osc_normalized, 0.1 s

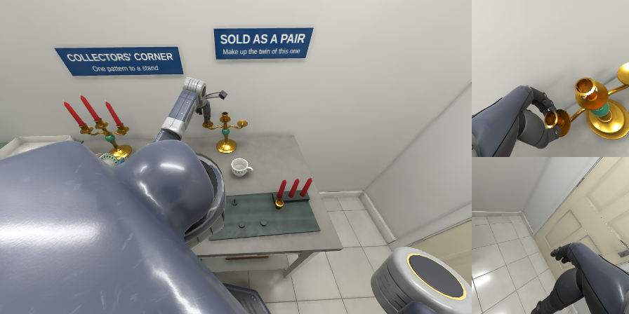R 398 -338 192, 0 0 -100, 100 0 0, 96, tips 15 -12 123, 21 106 124, 4 106 125, -13 107 122, -28 104 102. L 369 735 183, -1 0 -100, -52 -86 1, 22, tips 15 -29 124, 23 -67 125, 6 -65 125, -10 -40 59, -21 -40 53. Base. Head 55 46. Camera 78 68 664, 40 57 -72, 82 -57 0

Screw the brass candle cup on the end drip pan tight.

[0.000, 0.000, 0.000, 0.000, 0.000, 0.000, -1.00, 0.000, 0.000, 0.000, 0.000, 0.000, 0.000, 0.000, 0.000, 0.000, 0.000, 0.000, 0.000, 0.000, 0.000, 0.000, 0.002, 0.002, -0.001, -0.002, -0.001, -0.286, 0.84, 0.000, 0.000, 0.000, 0.000, 0.000, 0.000, 0.000, 0.000, 0.000, 0.000, 0.000, 0.000, 0.000, 0.000, 0.000, 0.000, 0.000, 0.000, 0.000, 0.000]
